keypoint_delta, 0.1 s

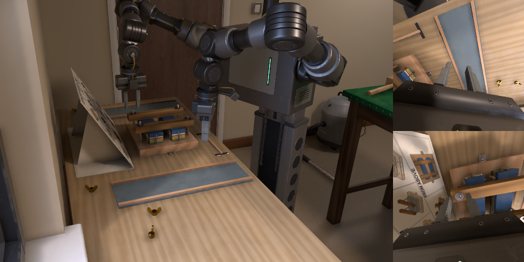R -245 525 1373, 0 100 0, 92 0 40, 34. L 41 511 1081, 0 100 0, -16 0 -99, 34. Base. Camera 661, 1 42 91, 100 -2 0

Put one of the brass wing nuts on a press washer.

R480494528497500506502500494 L500500500 B500500500
